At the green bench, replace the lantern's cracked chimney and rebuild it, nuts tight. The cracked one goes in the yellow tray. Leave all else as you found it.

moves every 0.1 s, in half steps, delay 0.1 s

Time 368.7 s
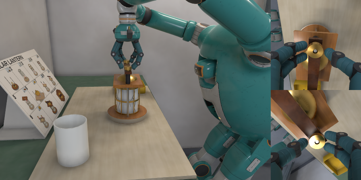C517 R490535475500600500427500568028t500477644i512523647m488522646e509488546 L492535443501600500401500512029t500524645i512477646m488477646e535475381

R498496498500618502500m500501501 L502500502500618502500
R498502500500618500500t500499501e506482499 L502502500500618500500
R498500500500618500500m500501501 L500500500500620500500i500500501
R498500500500618500500t500499500m500501500 L500500500500618500500e495518495
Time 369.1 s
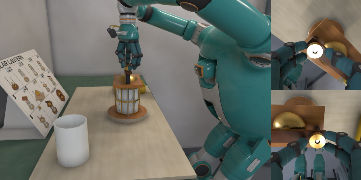C517 R489534475500600500517500599030t500476645i512523647m488523647e510484546 L492535443500600500457500590030t500524646i512477646m488477646e533480379

R498498500500618502500 L502500500500618500500
R498500502500618500500e508476497 L502500500500618500500
R500500500500618500500 L502500498500618500500
R498500502500618500500 L502500498500618500500
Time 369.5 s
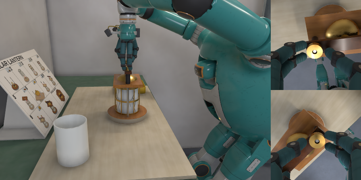C517 R489534475500600500581500558031t500475645i512523647m488523646e512479546 L493535443500600500532500595030t500524646i512477647m488477646e532484379

R500502502500618500500 L502504498500618500500
R498498502502618500500 L500498500500618500500e494516497
R500498502502618500500 L500498498500620500500
R500500502500618500500e514472498 L500500498500620500500
